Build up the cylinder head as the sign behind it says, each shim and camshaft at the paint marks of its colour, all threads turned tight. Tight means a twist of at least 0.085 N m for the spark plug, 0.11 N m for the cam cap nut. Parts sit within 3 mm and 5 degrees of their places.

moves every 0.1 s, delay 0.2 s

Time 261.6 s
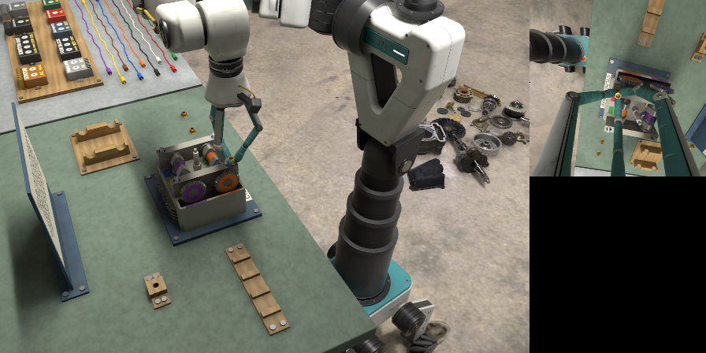C542 R484660439500600500400500497008t500490699i510505699m492506699e443601515

R501498500500575501500
R501499500500575501500e501491507
R501499500500576500500
R501498500500576500500
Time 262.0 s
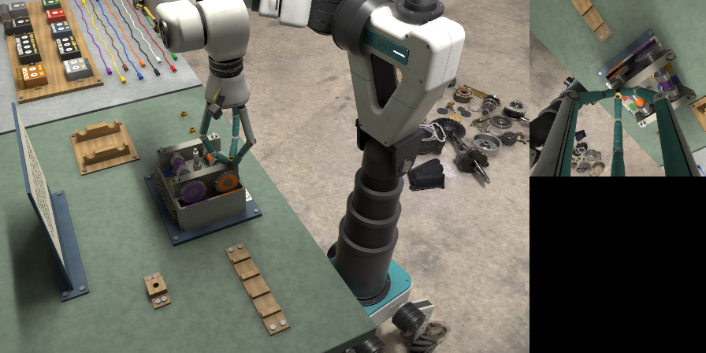C542 R484660439500600500434500575008t500490699i510505699m491506699e443598516

R501498500500576500500e502490505
R501498501500575500500i474489488m524482488
R501498501500575500500
R502499501500576500500
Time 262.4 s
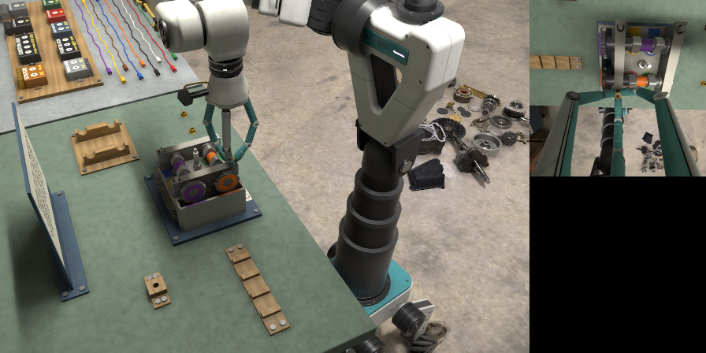C542 R484660439500600500517500599008t500490699i510505699m491506699e444595517

R502499500500576500500e502490505
R502499500501576500500
R502498500501575500500
R502498500500575500500
